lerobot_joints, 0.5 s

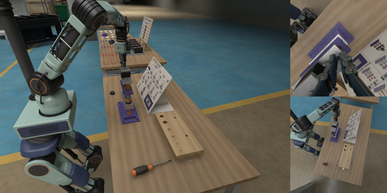R joints 25 41 82 105 -42 73 -81, 405 241 288, -1 0 -100, 51 86 0, 9. Torso joints 359. Base. Camera 278 -740 699, 22 82 -53, 96 -26 0
{"j1.pos": 25.0, "j2.pos": 40.6, "j3.pos": 81.6, "j4.pos": 105.0, "j5.pos": -41.9, "j6.pos": 73.3, "j7.pos": -81.0, "grip.pos": 7, "t1.pos": 359.1, "forward.pos": 0.0, "left.pos": 0.0, "turn_left.pos": 0.0}

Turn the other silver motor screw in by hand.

{"j1.pos": 19.6, "j2.pos": 29.0, "j3.pos": 67.7, "j4.pos": 104.9, "j5.pos": -29.2, "j6.pos": 66.3, "j7.pos": -28.0, "grip.pos": 0, "t1.pos": 358.1, "forward.pos": 0.0, "left.pos": 0.0, "turn_left.pos": 0.0}
